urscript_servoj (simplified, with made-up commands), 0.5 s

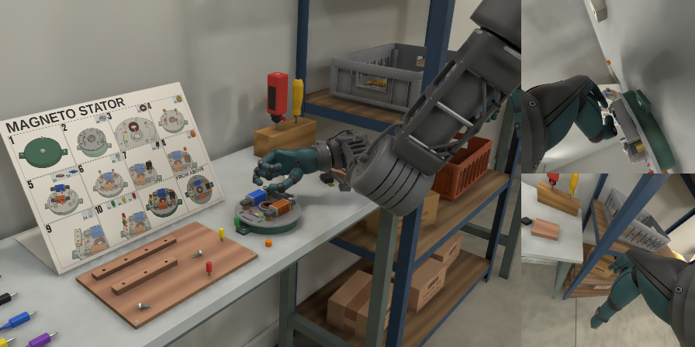R joints 77 31 -103 131 33 -91 103, 384 -29 169, 0 0 -100, 100 1 0, 96, tips 15 -12 123, 21 106 124, 4 106 125, -13 107 122. L joints 10 30 -27 82 -45 -101 22, 437 512 58, -51 82 -24, -85 -53 -1, 9, tips 17 -30 106, 18 -64 108, 7 -43 74, -10 -40 66. Torso joints 468. Base. Camera -501 780 529, 88 -25 -41, -27 -96 1
right: servoj([1.3467, 0.5444, -1.7925, 2.2782, 0.5762, -1.5890, 1.8054])
right: rq_move(0)
right: set_thumb([0.015, -0.012, 0.123])
right: set_index([0.021, 0.106, 0.124])
right: set_middle([0.004, 0.106, 0.125])
right: set_ring([-0.013, 0.107, 0.122])
left: servoj([0.1815, 0.5172, -0.4779, 1.4243, -0.7835, -1.7566, 0.3877])
left: rq_move(232)
left: set_thumb([0.017, -0.030, 0.106])
left: set_index([0.018, -0.064, 0.108])
left: set_middle([0.007, -0.043, 0.074])
left: set_ring([-0.010, -0.040, 0.066])
set_torso([0.468])
set_base([0.000, 0.000, 0.0000])

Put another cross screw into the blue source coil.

left: servoj([0.1857, 0.5077, -0.4815, 1.3988, -0.7869, -1.7450, 0.4026])
left: rq_move(233)
